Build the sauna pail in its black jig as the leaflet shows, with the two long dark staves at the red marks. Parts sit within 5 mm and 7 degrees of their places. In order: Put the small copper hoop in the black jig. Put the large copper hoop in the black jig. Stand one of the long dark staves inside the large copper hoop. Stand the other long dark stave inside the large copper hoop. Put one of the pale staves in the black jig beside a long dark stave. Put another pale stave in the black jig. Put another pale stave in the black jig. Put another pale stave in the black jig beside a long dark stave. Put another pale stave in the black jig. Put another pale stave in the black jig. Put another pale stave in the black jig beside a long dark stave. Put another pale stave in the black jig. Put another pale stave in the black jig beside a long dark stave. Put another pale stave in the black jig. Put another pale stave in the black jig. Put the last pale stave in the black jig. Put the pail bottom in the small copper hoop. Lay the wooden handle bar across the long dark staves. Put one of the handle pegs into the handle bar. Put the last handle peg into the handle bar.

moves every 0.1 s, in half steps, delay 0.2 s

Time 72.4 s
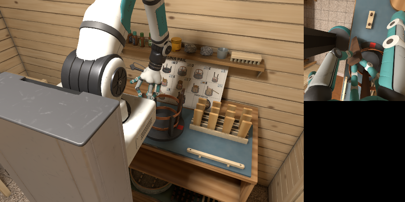C537 R490642449469594487587533536026t500481647i611464631m513517647r487519647l387464629e491495409

Rt500505500m497496500r503496500
Rt500505500m497496500r503495500
R501500497t500505500m497496500r503495500
Rt500500499m500500499r502497500
Rt500512492i500500499m494491493r506491493l503501502
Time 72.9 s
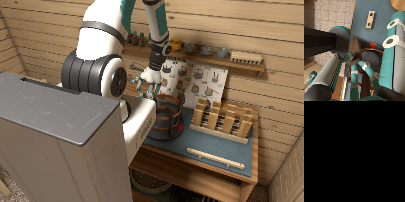C537 R491642449469594487587533536013t500487648i611464631m508513648r491513648l387464629e491495409

Rt500523483i498501502m489483486r512483486l505502505
Rt500531476i495502504m485477481r515478480l506502505
R501496497i494502505m486478483r513479482l506502505
R501490497t500529478i494502505m487478483l506502505
R494478494t500528478i494502505l506502505
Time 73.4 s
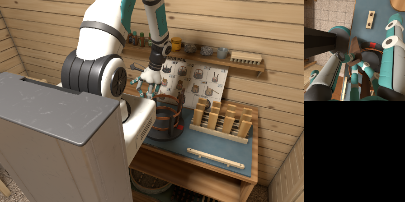C537 R490643449469594487587534536008t500489646i607466635m506511645r494511646l392465633e491495409

R489460491501502497500i496501503l506502504
R486432490501502494500m488478483r512479483l506502504
R485404488503504491500l507502504
R486384490506506484500r512478483l507502504
R489372491507508481500l507502504
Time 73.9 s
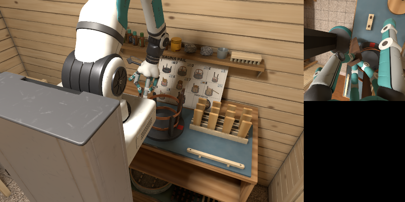C537 R488631448472595488589530535008t500489646i601467640m506511645r494511645l401468640e487489403

R491370494505512479500
R501384504504522478500i499500500m489478484r511478483l504501502
R519418528503542479500
R534454550500560483500
R541488561500570486500i496501502m489477484l502501501
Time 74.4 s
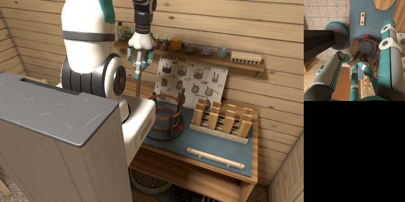C537 R487598449492600498598509516008t500489646i599468640m506511645r494511645l409471645e474472374

R541516561501566487500i494502503
R531550546502550492500
R521568527501534494500i495502503m490477483
R512562511502518496500i495502503
R507542503501508497500
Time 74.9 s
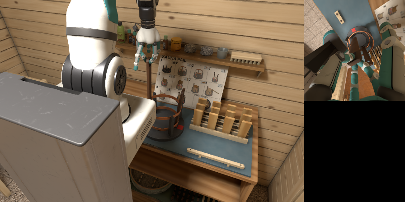C537 R496603463500600499595499467008t500489646i594469643m506511646r494511645l411471645e477476384

hold
R501502497r510477483
hold
hold
hold
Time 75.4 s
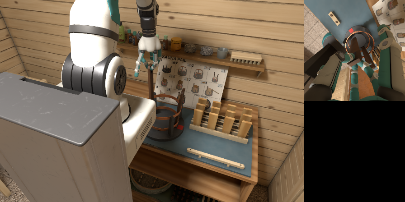C537 R497611464502600499592498462008t500489646i590471645m506510645r493510645l411471645e478480391

R499512498503500501500m491476483
R494530499
R490548500503498501500
R489556502504498499500
R489552502
R488540501
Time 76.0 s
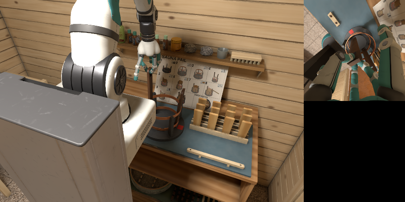C537 R496617465502600500593499462008t500489646i589471645m506510645r493510645l411471645e479482395

R487530502501500497500
R485526503m492476483r509477483
R488524503501500497500
R494522502501500497500
R494520499498500497500
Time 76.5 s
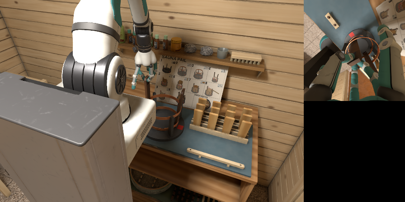C537 R492629466504600501593497462008t500489646i589471645m507510645r493510645l411471645e478487403

R494520499
R493516500499500496500
R496512501
R497504499501500497500
Rt500529477m493476483r508477483
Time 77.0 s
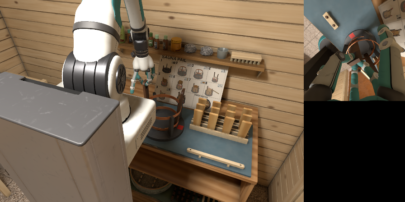C537 R490635467507600500592493462008t500489646i589471645m507510645r493510645l411471645e477490407

R501498497
hold
Rt500523484m492484489r506482488
R501500497t500508496m498493497r502494497
Rt500499500m501500500r500501500
Rm501500500
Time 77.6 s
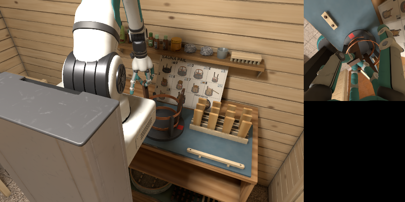C537 R490636467508600500592492462008t500489646i589471645m506510645r493510645l411471645e476491408

Rt500500499m501500499r500500499
R501498497t500500499m501500499r499500499
R501494497t500498499m502502499r498502499
R499478498t500493499i508497496m505506500r495506500l492497496
R499462498500498500500t500488500i513496492m508509501r492509501l487496492
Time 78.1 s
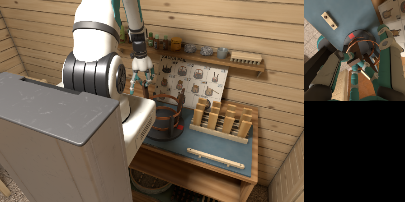C537 R490636467508600500592492462013t500486646i589471645m508512646r493512645l411471645e476491408

R502446496502488499500t500488501i516495489m507509502r493509502l485495491
R513440491506476498500t500493501i514495490l487496491
R547454480509462496500i511496491l489496491
R581474469511452495500i507498494m501501500r499501500l492497493
R592484464512450497500i503499497
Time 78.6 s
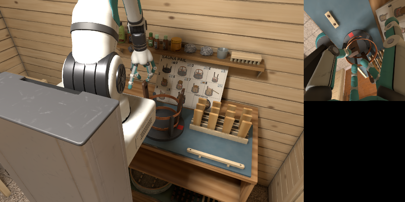C537 R492624467509600504596492475038t500472647i607465634m516522647r484522647l394466636e477483397

R586488466512454497500l497499497
R575490468512458497500
R569492473511462498500i504499496
R564494473509466499500
R561496476509466499500
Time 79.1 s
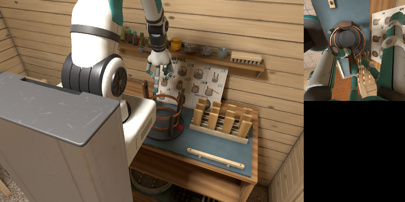C537 R514620459507598519598490516039t500472647i610464632m516522647r484522646l388464629e485479388

R561498476509466499500i503499498
R561498476507468500500
R559498477508468502500i503499497
R564500473508466502500
R574506470510462500500i501500499
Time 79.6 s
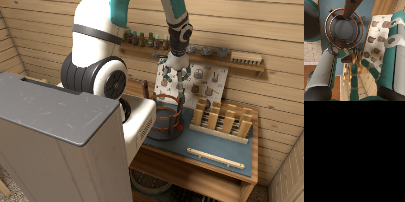C537 R530620453500596528589488544039t500472647i612464630m516522647r484522646l388463629e494480384

R581510469511458502500
R590518466511454505500
R600528462511452505500
R604540461511454505500
R600548462509456506500
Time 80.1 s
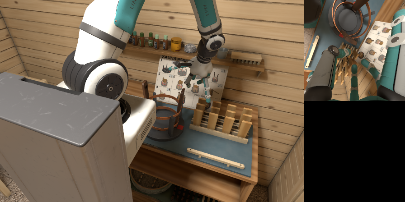C537 R549622446486593534570485570039t500472647i613464629m516522647r484522646l388463629e508485383

R586560466508462504500
R567570474505472504500
R536576485504484502500
R513576494
R502562499501498497500
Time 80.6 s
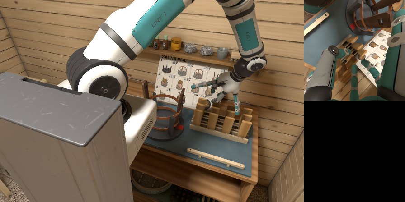C537 R574639436468589532539481590039t500472647i613464629m516522647r484522646l388463629e535510384

R499542498
R497520499
hold
hold
hold
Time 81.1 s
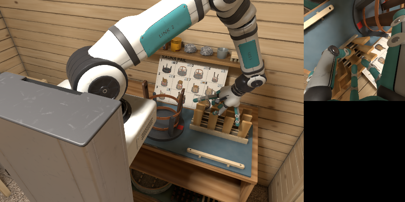C537 R575652436467589532537481591039t500472647i613464629m516522647r484522646l388463629e538517386

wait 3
R496498498
R494498499
hold
hold
R497500499
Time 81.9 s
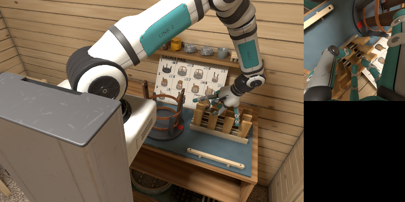C537 R575652436468589532537481591039t500472647i613464629m516522647r484522646l388463629e538517386

R498512501t500504500m498497500r502497500
R499526503t500505500m497496500r503496500
R501536504500502500500t500505500m497496500
R500538507t500505500m497496500r503496500
R500536507t500505500m497496500r503496500
R501528504t500505500m497496500r503496500
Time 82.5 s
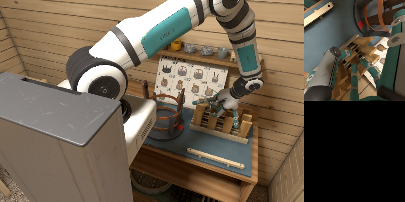C537 R575658437467589532538481591030t500477647i613464629m514519647r486519647l388463629e540523388

R498516501t500505500m497496500r503496500
R497506499t500505500m497496500r503496500
Rt500505500m497495500r503496500
Rt500505500m497495500r503495500
Rm496495500r503495500
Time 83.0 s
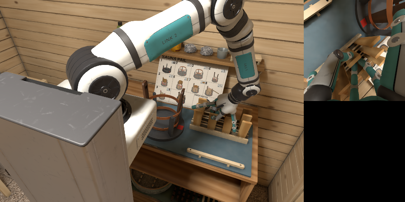C537 R575664439468589532538481591016t500485647i613464629m510513647r490513647l388463629e541527389

Rt500506497i499500501m496495497r503496497
R499498498t500518488i496501504m491487489r509487490l502501502
R499492498t500528479i494502505m486479482r514480482l504501504
R499476498t500530476i494502505m485477480r515478480l506502505
R498452497t500529477i494502505r514478481l506502505
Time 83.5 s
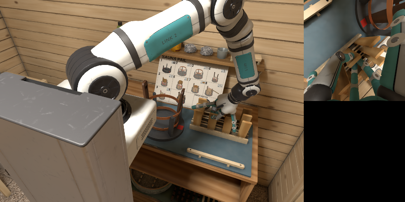C537 R575664438468589532538481591009t500488646i611464631m507511647r493511646l388464630e541526389

R498428497i494502505m486477481l506502505
R498406497t500528478i494502505l506502505
R499384498i494502504r513477482l506502504
R497368499i494502504l506502504
R496364501498496501500i495501503m487476481l506502504
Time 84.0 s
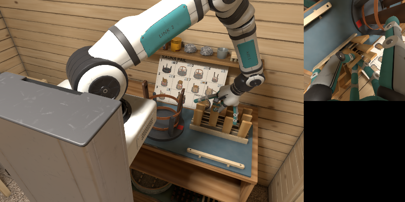C537 R575646438468589533538481590007t500489646i602467638m506511646r494511646l397466637e535511385

R488380511498484501500i495502503l507502504
R477418530498458501500i496501502l507502504
R467458547497436499500i496501502l506502503
R459484557496424501500i497501502l505502503
R456494556496420501500i497501502r512477482
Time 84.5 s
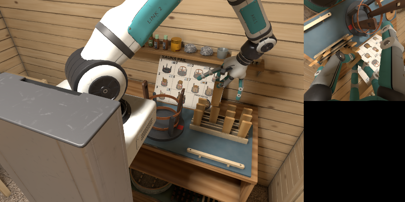C537 R573618441464589527524481595007t500489646i595469643m506510646r494510646l406469642e526499384

R455498555496420498500
R454498553499422496500i499500500
R451496553502424489500
R449498546504422485500
R446496539505420487500i499501500m488476481
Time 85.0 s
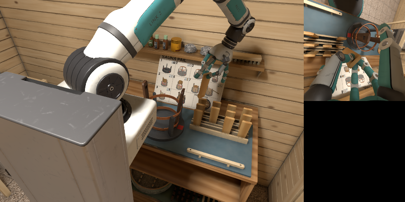C537 R562616455458591493453485587007t500489646i591470645m506510646r494510646l410471645e523508400

R443500529500420490500
R439502517494418494500
R439504503487422499500
R442504493485430503500
R452502489487442502500
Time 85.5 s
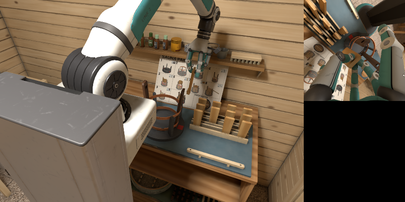C537 R546617465484593468403491523007t500489646i590471645m506510646r494510646l411471645e507506411

R466502489493460500500i499500501m489475481r511476482
R479500490497476499500
R491500494500490500500
hold
hold
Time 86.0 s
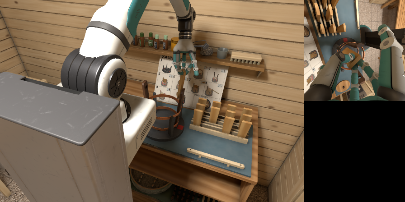C537 R537618463499590457402491484007t500489646i590471645m507510646r494510646l411471645e500504413

hold
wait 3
R502498496
hold
Rr510475482
hold
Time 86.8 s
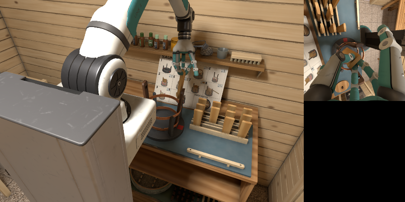C537 R537618463499590457402491484007t500489646i589471646m507510646r494510646l411471645e500504413

hold
R501512494
R503530493499502503500m490475481
R503544493499504503500
R503552493499506503500
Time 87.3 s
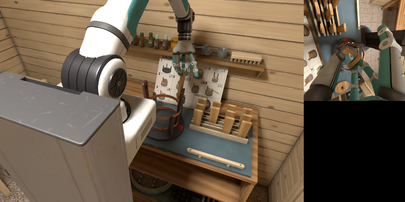C537 R537620462499590457402491484007t500489646i589471646m506510646r494510646l411471645e500504414

R502558492
R500564493501504502500
R498564494
R499564496500502500500
R499562496500502500500m491475481r509476482
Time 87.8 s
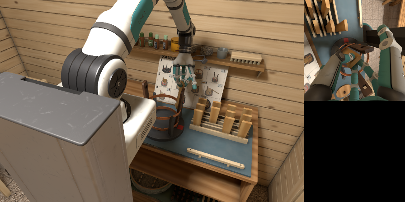C537 R537636461495590457401488488007t500489646i589471646m507510646r494510646l411471645e503513418

R498558494501504502500
R498546494502504499500
R498534494502504496500
R497528495501504494500
R497524495501504494500
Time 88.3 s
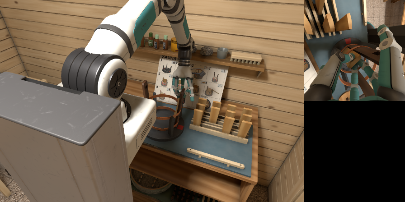C537 R536651460494590457401489491007t500489646i589471646m507510646r494510646l411471645e506523422

R499520496
R499518496502504499500t500529477m491475482r508476483
R501516494501504502500
R500512493501504502500
hold
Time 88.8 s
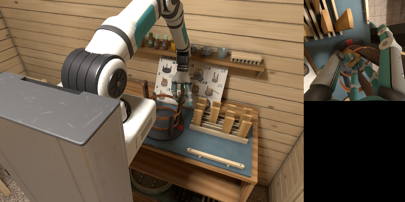C537 R536658460494590457401491495007t500489646i589471646m507510646r494510646l411471645e507527424

hold
hold
Rt500500495i498500500m505506500r495506500l490497493
Rt500489498i483505506l488496492
Rm505506500r495506500l487496492
Rt500489498i484505505m505506500r495506500l486495490
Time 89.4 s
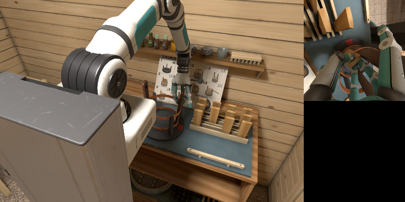C537 R536659459494590458400491496008t500488646i588471646m507510646r493510646l409471644e507528424

Rt500490502i490504502m505507500r495507500l488496490
Rt500494503i493503501m504506501r496506501l492497493
Rt500498503i494502500
Rt500501502i494502500r499501501
Ri495502499
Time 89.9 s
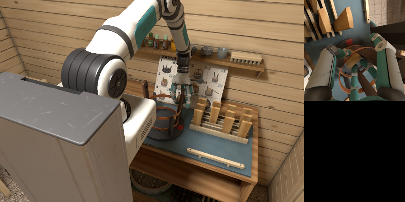C537 R536659459494590458400491496035t500472645i569478652m514520646r486520645l390464631e507528424

Ri495502499
Ri495502499
Ri494502499
R501496497i494502499
R502482499i494502499
R504464499i494501498
R511434498i495501498
